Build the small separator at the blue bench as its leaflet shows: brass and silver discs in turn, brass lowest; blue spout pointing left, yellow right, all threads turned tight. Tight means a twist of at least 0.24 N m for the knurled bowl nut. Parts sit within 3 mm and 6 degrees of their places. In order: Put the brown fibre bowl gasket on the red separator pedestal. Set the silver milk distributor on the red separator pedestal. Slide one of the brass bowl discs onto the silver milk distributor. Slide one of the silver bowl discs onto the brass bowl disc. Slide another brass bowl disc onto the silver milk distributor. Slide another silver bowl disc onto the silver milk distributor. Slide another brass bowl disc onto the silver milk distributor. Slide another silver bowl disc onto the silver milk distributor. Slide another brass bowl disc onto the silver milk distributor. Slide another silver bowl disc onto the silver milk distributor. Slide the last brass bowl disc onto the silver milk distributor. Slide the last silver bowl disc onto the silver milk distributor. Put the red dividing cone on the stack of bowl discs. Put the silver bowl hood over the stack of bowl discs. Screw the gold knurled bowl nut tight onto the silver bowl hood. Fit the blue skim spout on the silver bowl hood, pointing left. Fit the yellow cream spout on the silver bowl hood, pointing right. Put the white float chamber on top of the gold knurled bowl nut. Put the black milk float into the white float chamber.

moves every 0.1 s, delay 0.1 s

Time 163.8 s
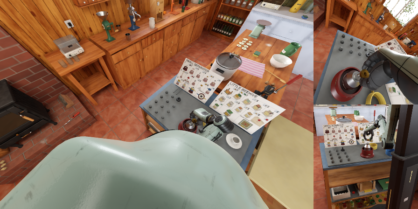C557 R572681331501600500468500595028t520534648i531580650m508581649r487552567e523662258

hold
hold
R501506501
R501511501
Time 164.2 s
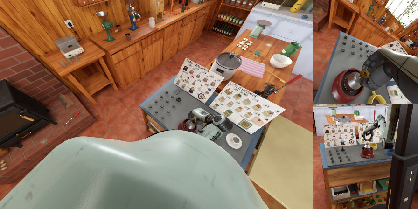C557 R571682331500600500467500594028t520534648i531580650m508581649r487552567e523662258

R501512500
R501510500
R500506500
hold
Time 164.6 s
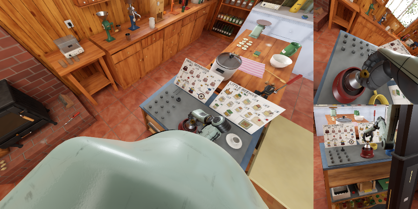C557 R571687331500600500467500594028t520534648i531580650m508581649r487552567e522662257

hold
R500500499500502500500
R500501499500504500500
R500502500500508500500
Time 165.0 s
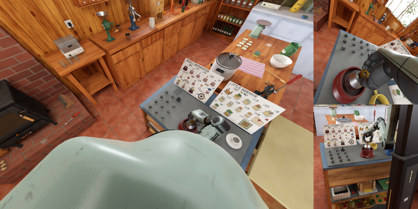C557 R571687331500600500469500595028t520534648i531581650m508581650r487552567e521663256

R500502500500514500500
R500502500500525500500
R499502500500534500500
R499502499500537500500
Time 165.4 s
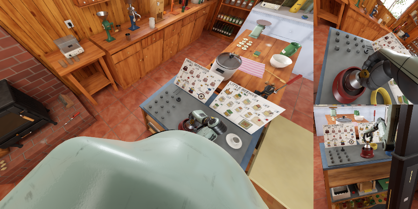C557 R571687331500600500498500600027t520534648i531580650m508581649r487552567e513664251

R500502499500535500500
R500502500500533499500
R500502500500532499500t502508498i499495499
R500502499500531499500
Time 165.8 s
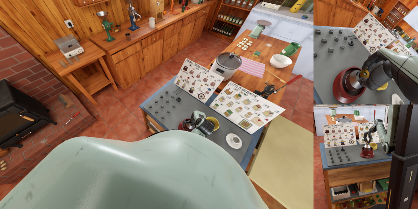C557 R571687331500600500548500588027t520534648i531581650m508581649r487552567e506664244

R500502499500531500500
R500502500500530500500
R500502500500531500500
R500502499499532500500
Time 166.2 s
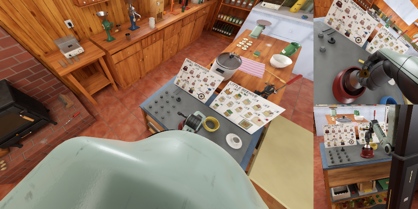C557 R571687331500600501582500557027t521534648i531581650m508581649r487552567e506664243

R500502499499533500500
R500502500499536500500
R500501500499535500500
R500501499499522500500
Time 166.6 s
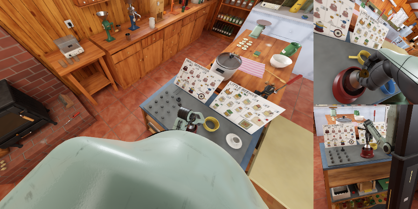C557 R571687331500600501599500515027t521534648i531581650m508580649r487552567e510664249

hold
hold
Rt500509498m500497499
R501501499t500504499i499498499m500498499
